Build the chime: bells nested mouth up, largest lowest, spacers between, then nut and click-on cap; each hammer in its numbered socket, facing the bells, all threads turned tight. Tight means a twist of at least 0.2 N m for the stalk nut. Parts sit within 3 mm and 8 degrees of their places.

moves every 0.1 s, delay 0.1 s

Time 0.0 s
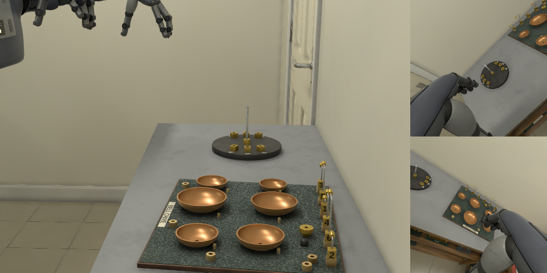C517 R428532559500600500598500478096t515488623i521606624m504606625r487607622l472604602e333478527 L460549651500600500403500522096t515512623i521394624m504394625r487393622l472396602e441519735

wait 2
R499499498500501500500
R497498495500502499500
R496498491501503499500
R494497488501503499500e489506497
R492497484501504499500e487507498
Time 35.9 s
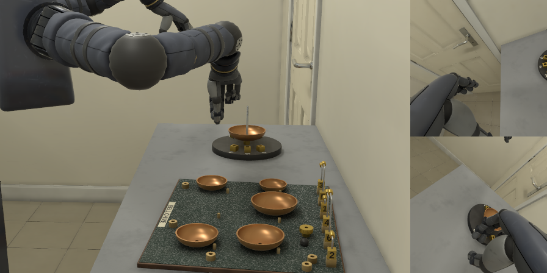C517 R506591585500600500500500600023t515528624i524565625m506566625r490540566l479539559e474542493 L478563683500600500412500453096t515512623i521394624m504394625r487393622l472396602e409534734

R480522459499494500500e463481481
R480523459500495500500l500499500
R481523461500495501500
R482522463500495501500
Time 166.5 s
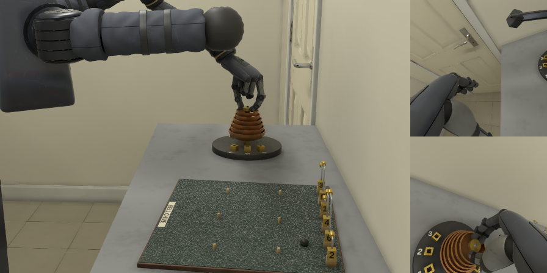C517 R528594631500600501586500449018t515530624i523563626m507562625r490543556l478541551e509536562 L478563683500600500412500453096t515512623i521394624m504394625r487393622l472396602e409534734

R500500500499550501500e490468543
R500500499500548500500i500495498m499496499e488471539
R500500499500539500500e489480530
R500500499500529500500e493492519
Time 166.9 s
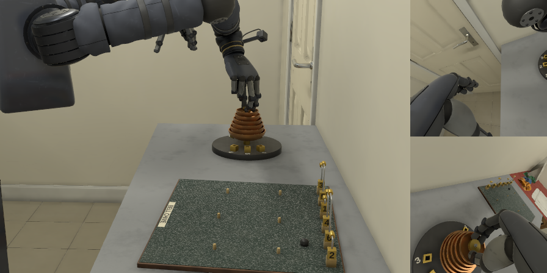C517 R528594631500600499533499405018t515529624i524563625m506562625r490543556l478541551e505524580 L478563683500600500412500452096t515512623i521394624m504394625r487393622l472396602e409534734

R500500499501516500500
hold
hold
hold
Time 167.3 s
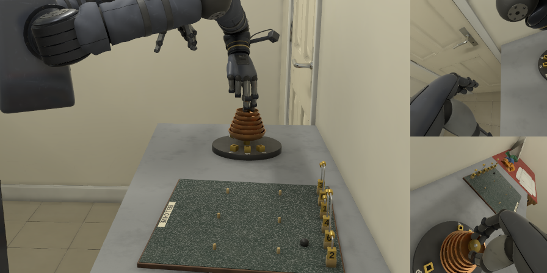C517 R528594631500600500513500401018t514529625i524562625m506562626r490543556l478541551e503522584 L478563683500600500412500452096t515512623i521394624m504394625r487393622l472396602e409534734

Rt501507498i499498499m500497499
Rt500502500i500499500m500499500
Rt500499500i500501500m500501500
Rt500498500i500502500m500502500
Rt500497500i500504500m500504500
Rt500496500i500505500m500505500
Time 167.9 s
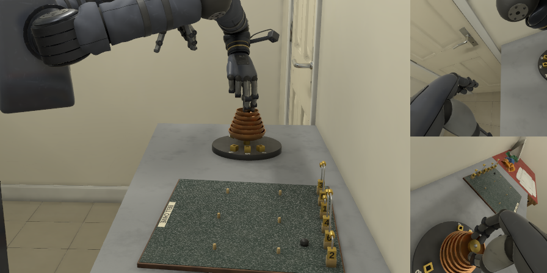C517 R528594631500600500514500401022t514527625i524564625m506564626r490543556l478541551e503522584 L478563683500600500412500453096t515512623i521394624m504394625r487393622l472396602e409534734

Rt501490500i500512501m500512500r500499502l500500503
Rm500511500r500498506l500499503
Rt501490500i500510500m501511500r500500505l501498506
Rt501490500m501508500r500499503
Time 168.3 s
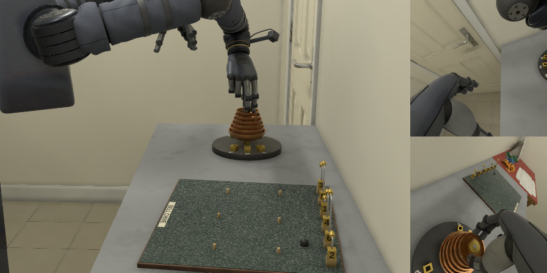C517 R528594631500600500513500401038t515522624i524575626m506574625r490541560l478540554e503522584 L478563683500600500412500453096t515512623i521394624m504394625r487393622l472396602e409534734

R500501501i500501500m501504500r500500502l500500503
Rt500499500m500499500r500500502l500500502
Rt500502500r500500502l500500502
R500496500t500503500m499500500r500499503
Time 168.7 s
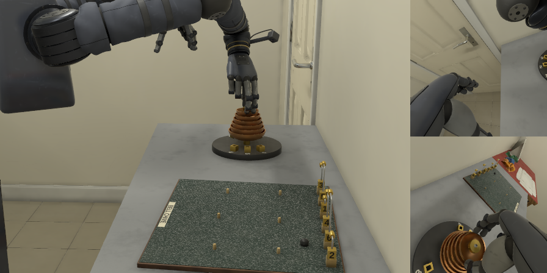C517 R528594631500600500514500401050t515514624i524578626m507579625r490541563l479539558e503522584 L478563683500600500412500452096t515512623i521394624m504394625r487393622l472396602e409534734

R501494499t500507499i499497499m500498499r500499501
R501496496503500500500t500501500i499500500m500499500r500500501
R501500493505500501500r500500501
R501504492507500501500i500501500
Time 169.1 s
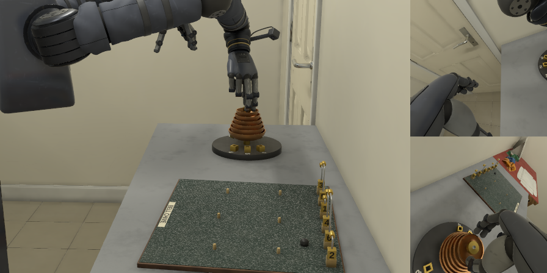C517 R528593630500600503514503401044t515518624i523577625m506577625r490540565l479539559e504521583 L478563683500600500412500452096t515512623i521394624m504394625r487393622l472396602e409534734

R500505494507500501500
R500504497
hold
hold
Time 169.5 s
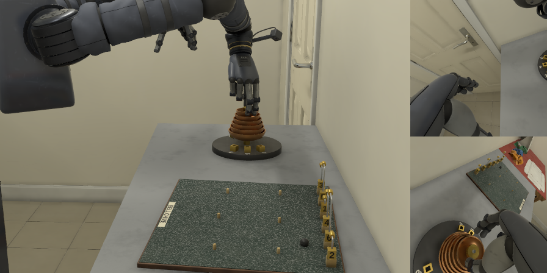C517 R528594629499599510513510401046t515516624i523577625m506577625r490540566l479539559e505521576 L478563683500600500412500452096t515512623i521394624m504394625r487393622l472396602e409534734

hold
R500501495502500500500
R502502490504499501500
R506501491503496501500
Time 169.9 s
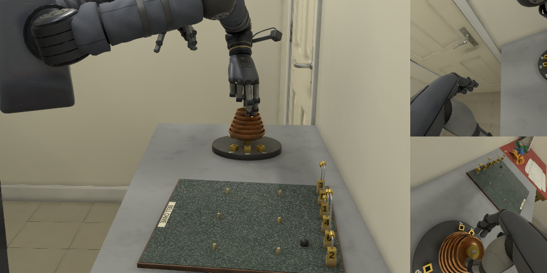C517 R528595628499599512514512402048t515515624i523577625m506577625r490540566l479539559e505521575 L478563683500600500412500452096t515512623i521394624m504394625r487393622l472396602e409534734

R509500494501492500500
R511500495500490500500t501507500e500497496
R510501494500490500500t501509500e499494494
R509501492499490499500t501511499e500497493
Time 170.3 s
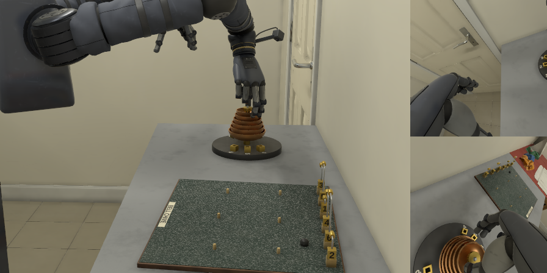C517 R532595626496599514525515404054t514509625i523577625m506577625r490540566l479539559e506520571 L478563683500600500412500452096t515512623i521394624m504394625r487393622l472396602e409534734

R506500490499489499500t501513499e500497489
R502501489499489500500t500514499
R499502490499489501500t497514499
R496502493499489501500t493512499
